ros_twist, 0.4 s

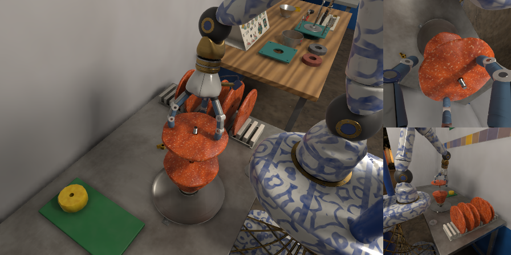R 387 124 298, -8 27 -96, -26 92 28, 125, tips 0 -70 147, 61 35 146, -62 34 146. Base. Camera 173 558 767, 33 -62 -71, -85 -53 7

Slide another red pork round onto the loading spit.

twist: {linear: {x: -0.002, y: 0.003, z: -0.152}, angular: {x: 0.00, y: 0.00, z: 0.00}}
gripper: {position: 0.110}
thumb: {thumb_x: 0.000, thumb_y: 0.000, thumb_z: 0.000}
index: {index_x: -0.004, index_y: -0.001, index_z: 0.003}
middle: {middle_x: 0.004, middle_y: 0.001, middle_z: 0.001}
cmd_vel: {linear: {x: 0.000, y: 0.000}, angular: {z: 0.000}}
